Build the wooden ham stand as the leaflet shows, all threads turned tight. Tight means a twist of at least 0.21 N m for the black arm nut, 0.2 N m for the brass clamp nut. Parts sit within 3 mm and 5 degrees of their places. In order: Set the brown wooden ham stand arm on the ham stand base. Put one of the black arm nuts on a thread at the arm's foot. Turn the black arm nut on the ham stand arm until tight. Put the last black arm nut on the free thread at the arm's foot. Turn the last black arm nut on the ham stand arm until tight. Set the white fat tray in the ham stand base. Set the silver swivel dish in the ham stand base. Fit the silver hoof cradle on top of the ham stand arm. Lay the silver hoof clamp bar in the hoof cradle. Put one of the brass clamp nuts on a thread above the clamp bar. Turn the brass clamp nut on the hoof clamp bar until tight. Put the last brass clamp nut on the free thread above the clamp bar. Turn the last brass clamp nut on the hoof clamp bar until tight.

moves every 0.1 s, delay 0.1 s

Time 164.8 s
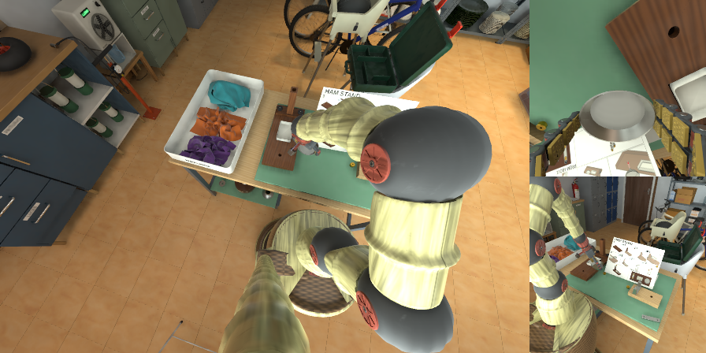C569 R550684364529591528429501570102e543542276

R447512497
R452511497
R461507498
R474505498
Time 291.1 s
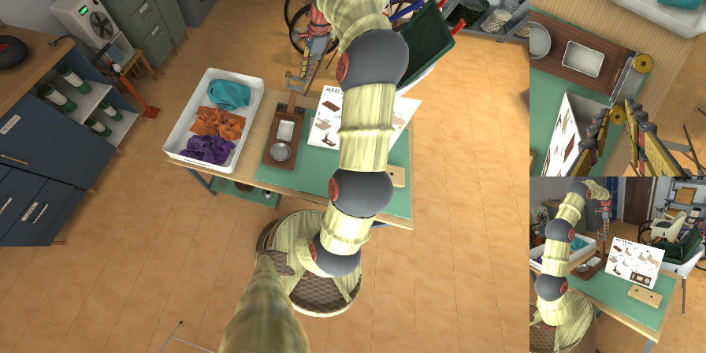C569 R548640430501600499486501599023e548552326

hold
hold
R501499500500498500500
R501500499500495500500
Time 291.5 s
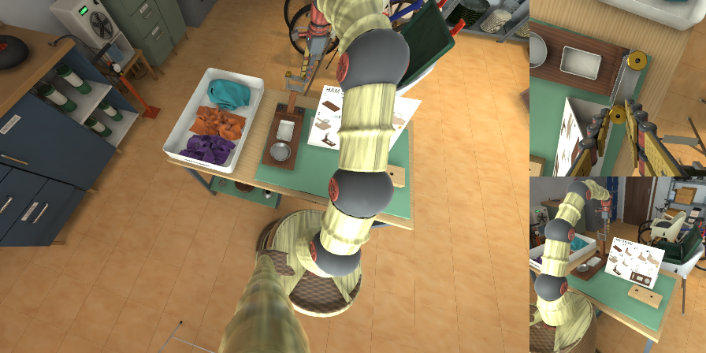C569 R548640430501600500493500600023e548552326

hold
R500500498500498500510
hold
hold
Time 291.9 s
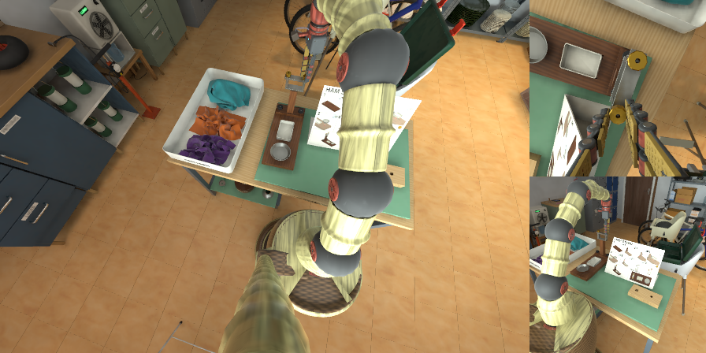C569 R548640430501600500488500599023e548552326

hold
hold
R501499498
hold
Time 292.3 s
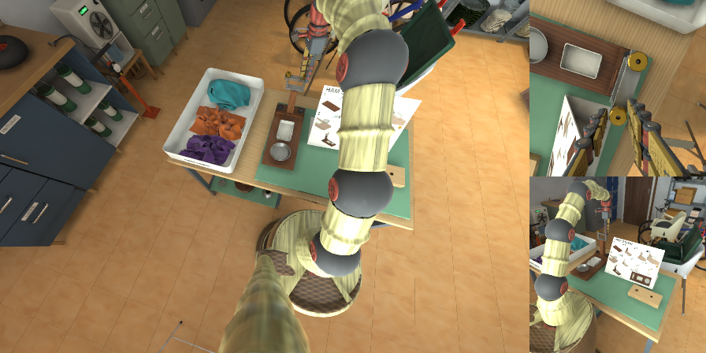C569 R548641430501600500488500599033e548552326

hold
hold
hold
hold
R501488499
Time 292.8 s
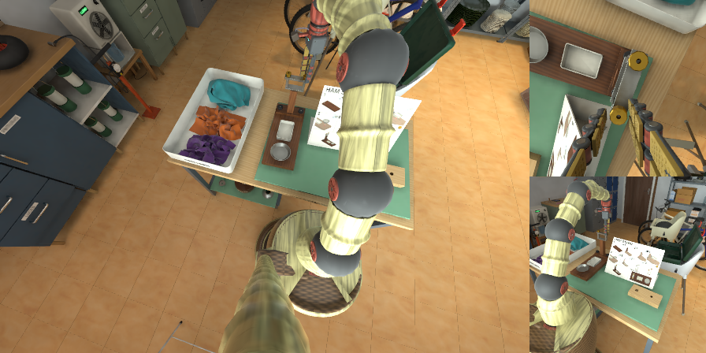C569 R548641430501600500488500599033e548552326

R500477498
R498471495502497499500
R494472491503493498537
R486478484505486496500
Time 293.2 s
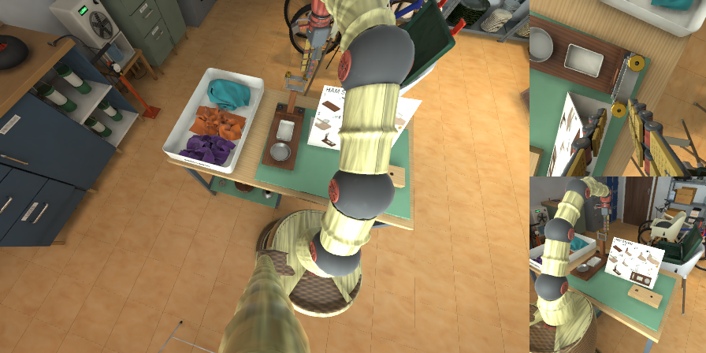C569 R547632429502600501485499599033e548550323

R479487478507479493500
R475490475509475491500
R474490474509474490500
R474490474507475489500
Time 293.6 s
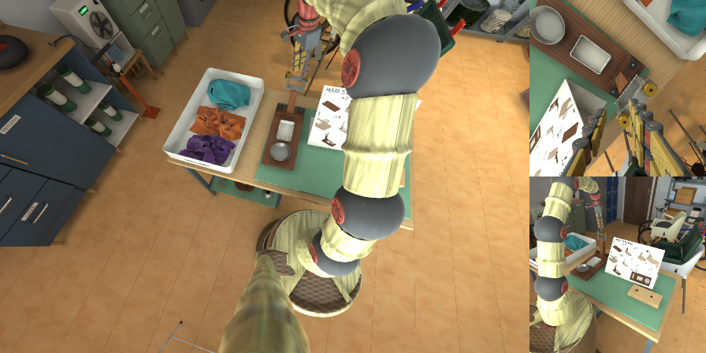C569 R537626421510598515454492588036e543539309

R475491474506475489500
R476491476506476488500
R478491477506478488500
R483493481504483491500
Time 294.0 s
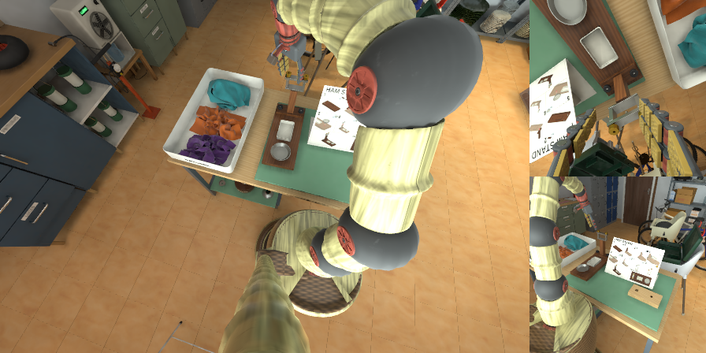C569 R526623410520593530424495564069e538531293

R489495486502489494500
R495497494501494497500
hold
R501499499
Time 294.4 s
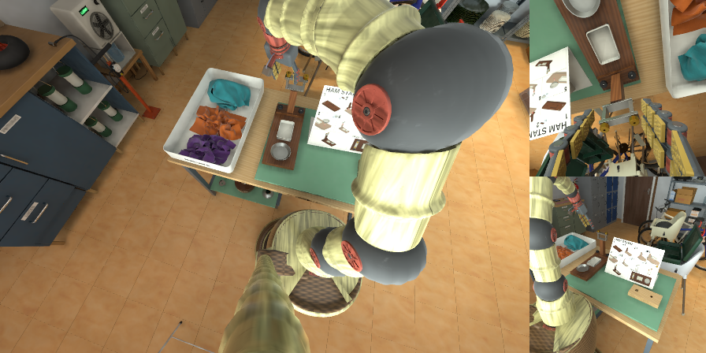C569 R522622407522590537414500552070e537528285

hold
hold
hold
R501498498
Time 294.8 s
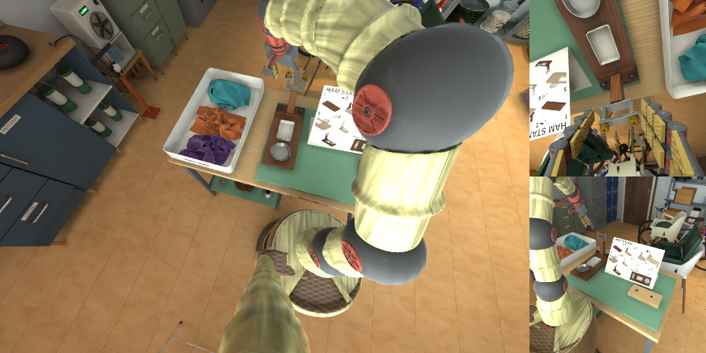C569 R522622406522590537414500552070e537528285

R501498498
hold
hold
hold
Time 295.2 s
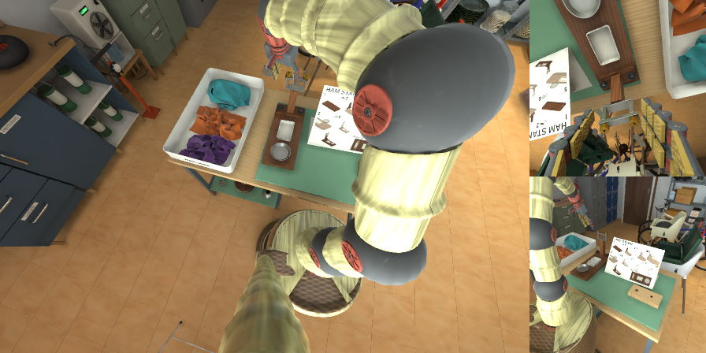C569 R522622406522590536415500552070e537528285

hold
hold
hold
hold
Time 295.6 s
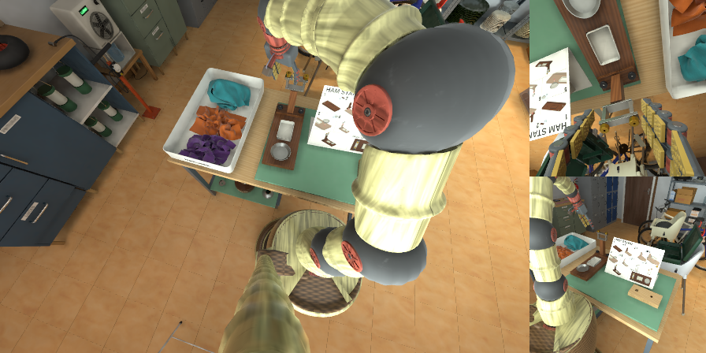C569 R522622406522590536415500552070e537528285

done
